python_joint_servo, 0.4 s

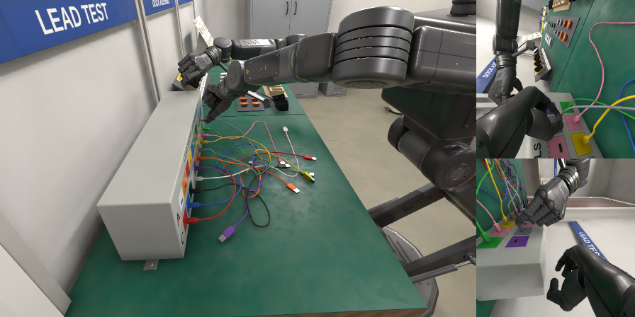R joints 82 40 -70 59 144 -39 -122, 734 -198 173, 80 29 -52, -9 92 38, 6, tips 17 31 106, 18 62 108, 6 43 74, -10 40 66, -21 39 59. L joints 108 8 -117 72 95 -18 -31, 639 -100 98, 60 -4 -80, -1 100 -6, 3, tips 14 -34 124, 16 -59 125, 7 -45 63, -10 -43 56, -22 -42 51. Torso joints 221. Base. Camera 572 622 431, -2 -83 -56, -100 4 -2
right.servo_j([1.434, 0.703, -1.229, 1.033, 2.506, -0.678, -2.132])
right.gripper.move(0.006)
right.move_thumb(0.017, 0.031, 0.106)
right.move_index(0.018, 0.062, 0.108)
right.move_middle(0.006, 0.043, 0.074)
right.move_ring(-0.010, 0.040, 0.066)
right.move_little(-0.021, 0.039, 0.059)
left.servo_j([1.885, 0.134, -2.034, 1.260, 1.654, -0.318, -0.541])
left.gripper.move(0.003)
left.move_thumb(0.014, -0.034, 0.124)
left.move_index(0.016, -0.059, 0.125)
left.move_middle(0.007, -0.045, 0.063)
left.move_ring(-0.010, -0.043, 0.056)
left.move_little(-0.022, -0.042, 0.051)
torso.move(0.221)
base.move(0.000, 0.000, 0.000)

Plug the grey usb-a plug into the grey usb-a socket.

right.servo_j([1.434, 0.703, -1.229, 1.032, 2.506, -0.678, -2.133])
right.move_thumb(0.017, 0.031, 0.107)
right.move_middle(0.006, 0.043, 0.073)
left.servo_j([1.879, 0.128, -2.027, 1.241, 1.661, -0.327, -0.550])
left.gripper.move(0.000)
left.move_thumb(0.020, -0.063, 0.112)
left.move_index(0.021, -0.031, 0.113)
left.move_ring(-0.010, -0.043, 0.055)
left.move_little(-0.021, -0.042, 0.051)
